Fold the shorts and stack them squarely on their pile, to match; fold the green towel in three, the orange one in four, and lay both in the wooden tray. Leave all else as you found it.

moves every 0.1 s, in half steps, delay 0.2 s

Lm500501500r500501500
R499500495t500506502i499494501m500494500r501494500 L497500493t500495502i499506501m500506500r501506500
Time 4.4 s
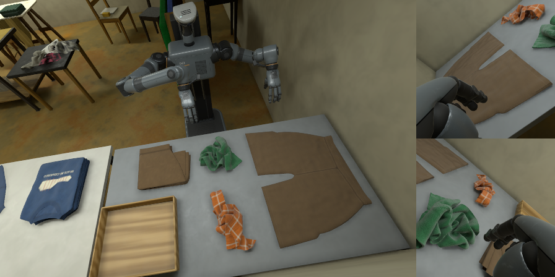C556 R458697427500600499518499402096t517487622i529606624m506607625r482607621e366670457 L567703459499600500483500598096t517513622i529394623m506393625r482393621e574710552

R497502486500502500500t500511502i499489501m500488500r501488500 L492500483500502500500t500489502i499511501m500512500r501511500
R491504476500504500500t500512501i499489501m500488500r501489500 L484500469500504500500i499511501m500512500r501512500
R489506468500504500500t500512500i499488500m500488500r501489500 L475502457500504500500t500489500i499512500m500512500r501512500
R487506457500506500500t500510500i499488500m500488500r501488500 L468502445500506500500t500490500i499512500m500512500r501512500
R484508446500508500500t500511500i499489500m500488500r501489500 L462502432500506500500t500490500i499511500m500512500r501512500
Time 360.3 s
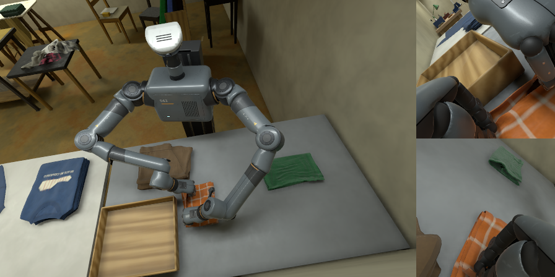C556 R451740330494600499600506507000t516541623i524552625m506550624r487552621e353661360 L457742299493600500599507507000t516459623i524448625m506448625r487449621e544656349

R485506498t506531484i498479490m500491495e492494505 L488506500501500503500t506469483
R485506498499500502500e497490501 L487506499i498521489
R485506498i498478489e492494505 L488506497
R484506500t506529484m500490495 L489506498
R484506500501500503500 L490506501
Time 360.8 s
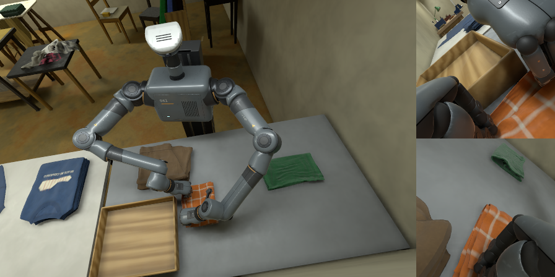C556 R447742329492600499599508507000t515544622i524550625m506549624r487548621e352660361 L453744299491600500599509507000t514455622i524451625m506449624r487452621e542659348

R487506499 L490504501499500502500
R488504500500500500500 L491504499
R491502499 L494504499
R493502500 L496502500
hold
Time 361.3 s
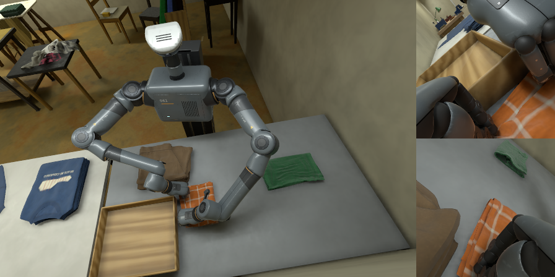C556 R443744329491600499599509507000t515544622i524550625m506549624r487548621e350660363 L450746299490599499599510507000t514455622i524451625m506449624r487452621e540661347

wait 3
R500500500
R500502500 L500502500
hold
R500502500 L499502502
R500502500 L499502502
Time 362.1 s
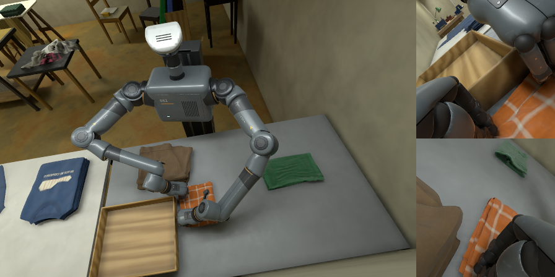C556 R442744329491600499599509507000t515544622i524550625m506549624r487548621e349660363 L450746298490599499599510507000t514455622i524451625m506449624r487452621e539661347

R500502500
R500502500 L500502500
R500504500 L500504500
hold
hold
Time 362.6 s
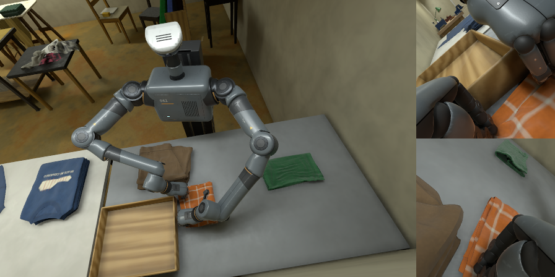C556 R442745329491600499599509507000t515544622i524550625m506549624r487548621e350661363 L450746299490599499599510507000t514455622i524451625m506449624r487452621e539661347

hold
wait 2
R500490500 L500490500501500498500
R500480500501500498500 L502480501
R502474501 L502474501
R502476501499500497500 L503476499499498497500
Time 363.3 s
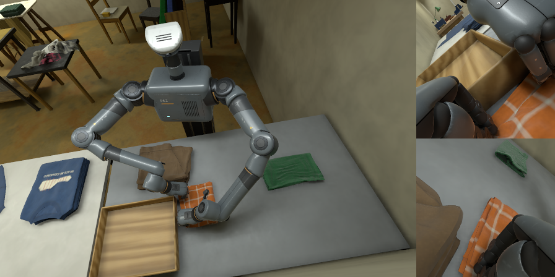C556 R442744329492600499599508507000t515544622i524550625m506549624r487548621e349660363 L450745299490600500599510507000t514455622i524451625m506449624r487452621e539661347

R503484499 L502486501
L500494500500500500500
hold
Rt505519492i499488494m500495497r500504500 Li499518490r500496500
Rt503513494i499492496m500497498
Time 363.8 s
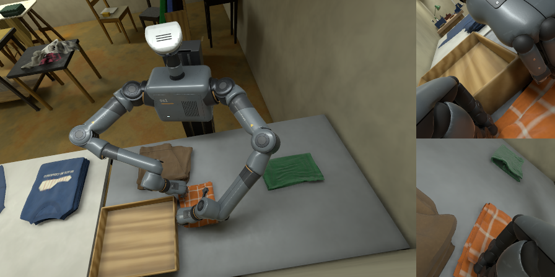C556 R442740329493600499600507507000t515544622i524550625m506549624r487548621e348658364 L450741299492600499599509508000t514455622i524451625m506449624r487452621e540657347

Rt502509496i500496498m500499499 Lt507471484i499516491
R503496502t501500498i500502500m500505500r499507501 L502496501t504485492i500505497m500500498r499492501
R511492502500498500500t500483501i501515502m500515501r499515501 L507492500t502511500i501488500m500487501r498483501
R516486500t500471502i502525501m500528503r498519501 L513484498501500498500t499530502i502475501m500476501r498480500
R520482503500498500500i502521500m500519500r498519500 L516480500501498498500t499532503i502480501m500480502
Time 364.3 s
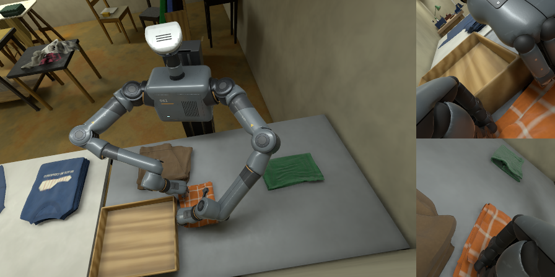C556 R443739329493600499599507507000t516543621i524554625m506553624r487555621e348658364 L450741299491600499599509508000t515453621i524447625m506446624r487445621e540657347

R526478504501498498500i501513499m500513499r499512499 L521478501499498497500t500522501i502484500m500486500r499490499
R530476504501498498500m500504499 L523476500499498497500t501508500r499493500
R533478504m500502500 L526478500501498498500t501502500
R535484505498498499500t501500500i500500499r500501500 L529484499501498498500i500499500
R536492503499496497500 L529492502501498498500
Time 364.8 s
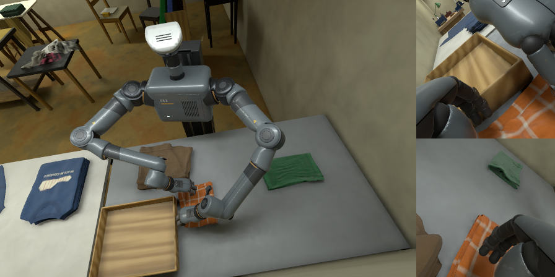C556 R449734330494600500599506509046t516515623i526578626m506578625r485577621e351657361 L456735299493600499599507509046t516485623i526422625m506422625r485423621e544652348

R536496506t501501500m500500499 L531496503501498498500t501499501i500501500m500501500
R536498506e528500482 L532500501499498497500
R538500507 L533500499
R541500506501498498500 L535500500501500498500
R539500505 L537500501501500498500
